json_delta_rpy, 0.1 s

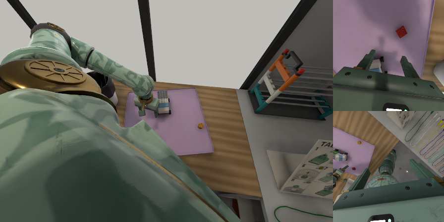R 391 -130 521, -1 0 -100, 0 -100 0, 110. L 265 381 122, 0 1 -100, -49 87 0, 72. Base. Head 47 56. Camera 89 52 684, 38 41 -83, 73 -68 0

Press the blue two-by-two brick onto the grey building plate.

{"left": {"position": {"x": -23.3, "y": -5.2, "z": -6.2}, "rotation": {"roll": -0.1, "pitch": 0.0, "yaw": -5.6}}}
